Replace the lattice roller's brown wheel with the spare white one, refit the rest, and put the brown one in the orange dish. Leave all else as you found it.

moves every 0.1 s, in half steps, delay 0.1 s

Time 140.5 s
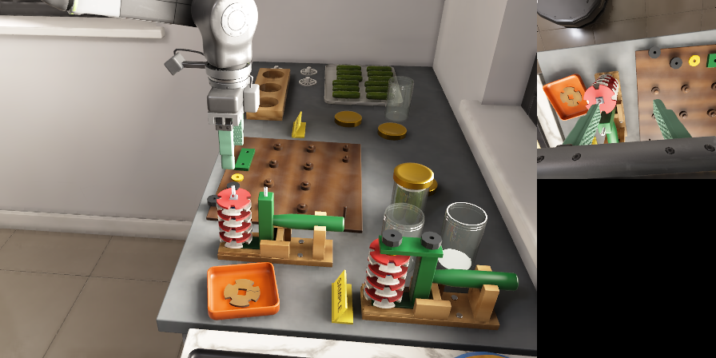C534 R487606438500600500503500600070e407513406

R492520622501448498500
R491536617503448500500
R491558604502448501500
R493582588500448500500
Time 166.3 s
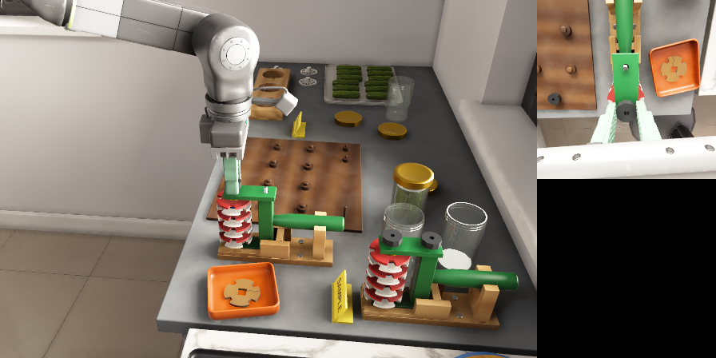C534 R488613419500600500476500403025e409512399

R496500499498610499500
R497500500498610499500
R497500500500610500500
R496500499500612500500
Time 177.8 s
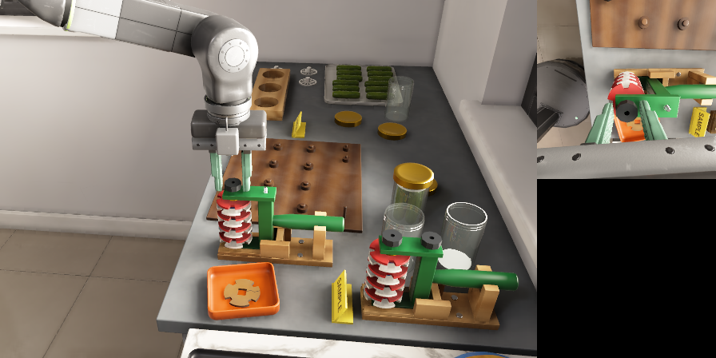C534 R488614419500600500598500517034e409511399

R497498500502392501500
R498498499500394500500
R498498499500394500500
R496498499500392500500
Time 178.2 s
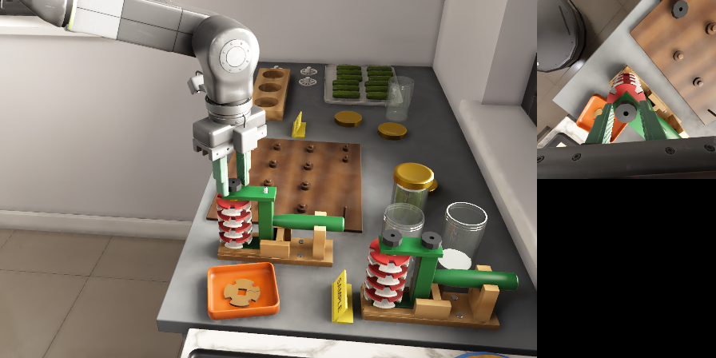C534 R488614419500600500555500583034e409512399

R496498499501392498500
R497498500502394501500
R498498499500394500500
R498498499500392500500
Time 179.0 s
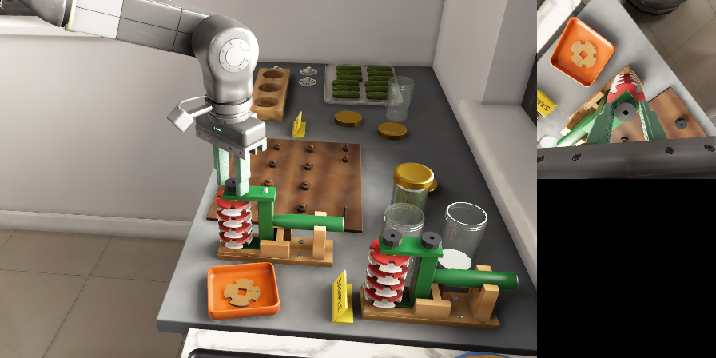C534 R488614419500600500414500551034e409512399

R497498498500392500500
R497498498502394501500
R497498500502394501500
R497498500501394498500
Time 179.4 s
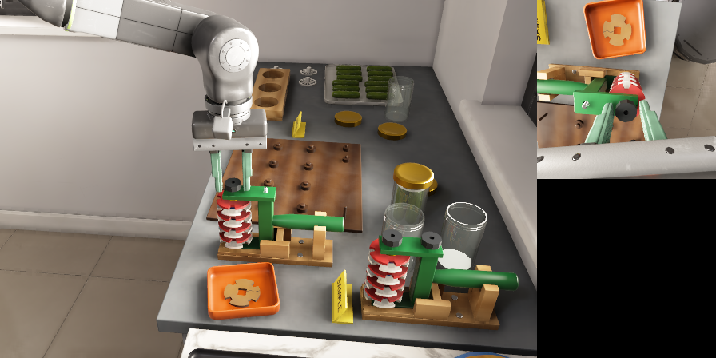C534 R488614419499600500404499474034e409512399

R497498500501392498500
R497498500500392500500
R498500499500394500500
R498498499500394500500
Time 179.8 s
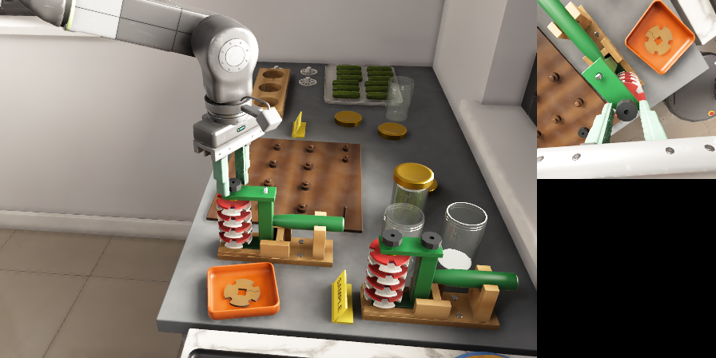C534 R488614419500600500453500412034e409512399

R496496499500400500500
R497498500501438498500
R497498500501478498500
hold
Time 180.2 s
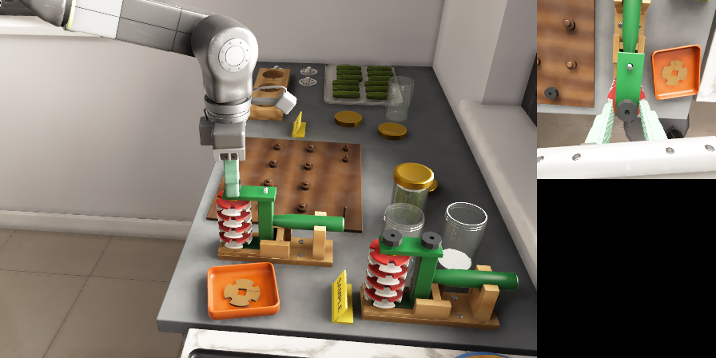C534 R488614419500600500508500400034e409511399

R497498500500500500487
hold
hold
R497498498
hold
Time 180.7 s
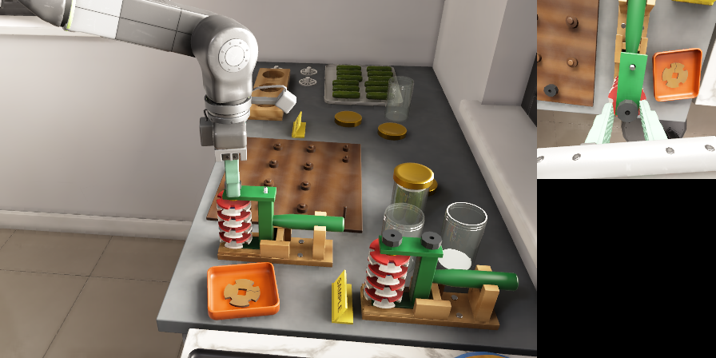C534 R488614419500600500509500400027e409511399

hold
R497498500500508500492
R497498500499544502500
R497498500499584502500
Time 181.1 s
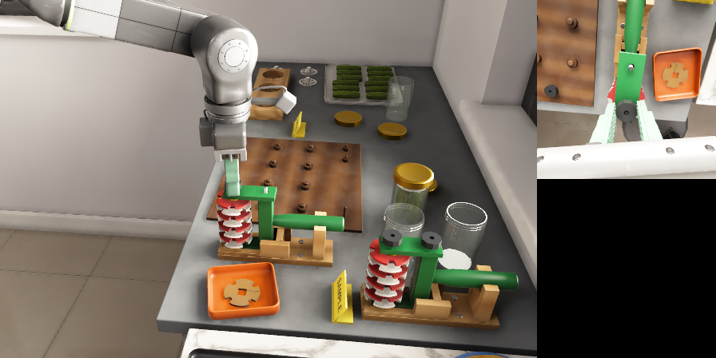C534 R488614419500600500502500400027e409511399

R498498499500604500500
R497498498498608499500
R497498498498608499500
R497498500500606500500
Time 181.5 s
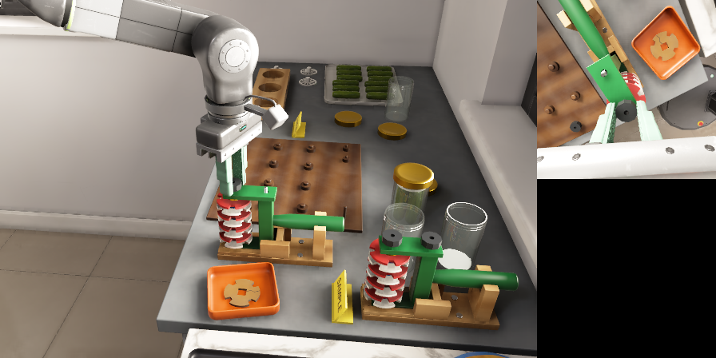C534 R488614419500600500432500427027e409511399

R497498500499606502500
R497498500499608502500
R496498499499608502500
R496498499500606500500
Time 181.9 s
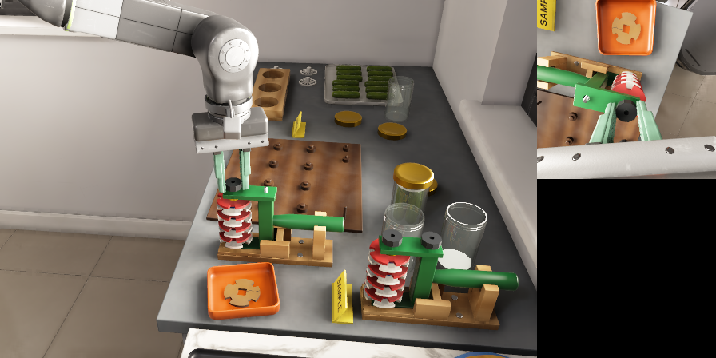C534 R488614419500600500400500498027e409511399

R496498499500606500500
R496498499499608502500
R496498499499608502500
R497498500502606501500
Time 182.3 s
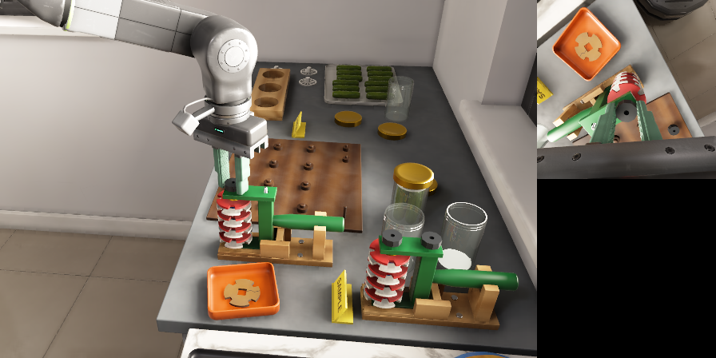C534 R488614419500600500430501571027e409511399

R497498500502606501500
R497498500500608500500
R497498500500608500500
R497498500500608500500
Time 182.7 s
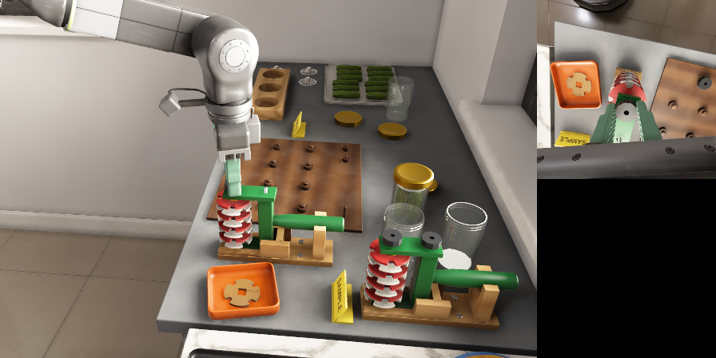C534 R488614419500600500503500600027e409511399

R496498499500608500500
R496498499500606500500
R496498499500606500500
R497498500500608500500
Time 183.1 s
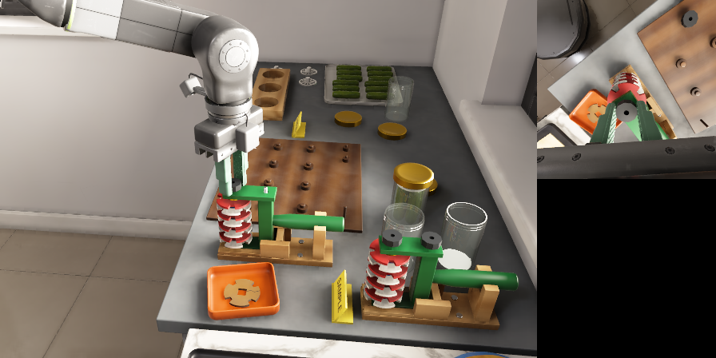C534 R488614419500600500574500567027e409511399

R497498500500608500500
R497498500500606500500
R496498499500606500500
R496498499500608500500
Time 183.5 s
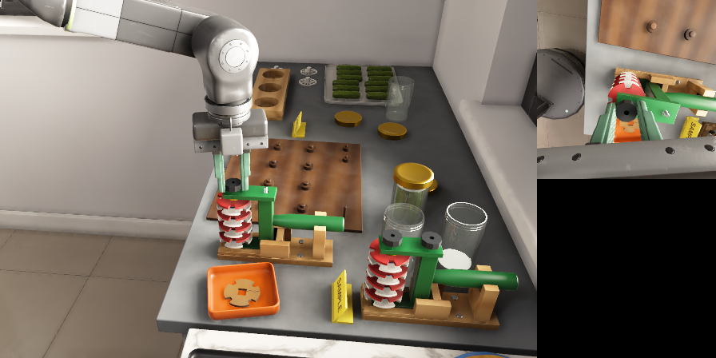C534 R488614419500600500600500493027e409511399

R497498500500608500500
R497498500500600500500
R497498500500562500500
R496498499500522500500
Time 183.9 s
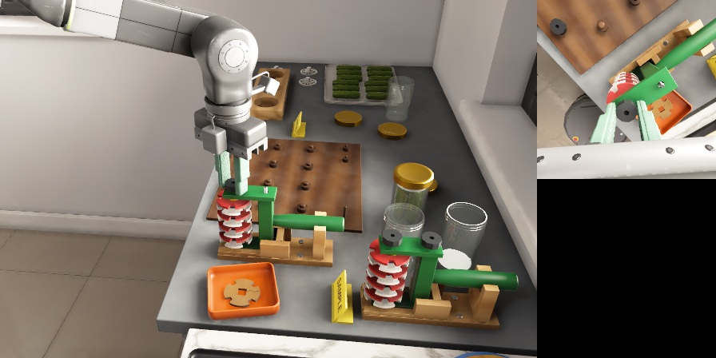C534 R488614419500600500569500427027e409511399

hold
hold
R498498499499500502510
R497498500499500502507
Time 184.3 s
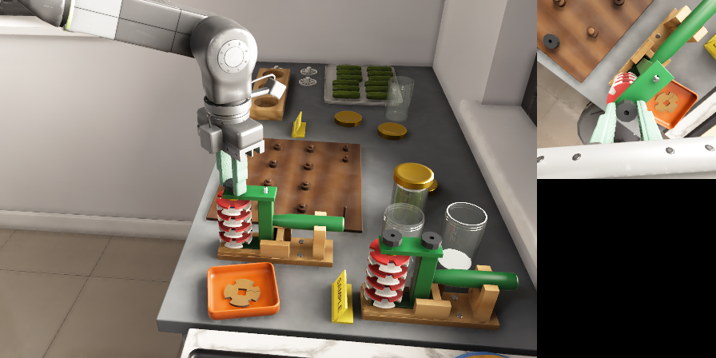C534 R488614419501600500566500425027e409511399

R497498500500500500500
hold
hold
hold
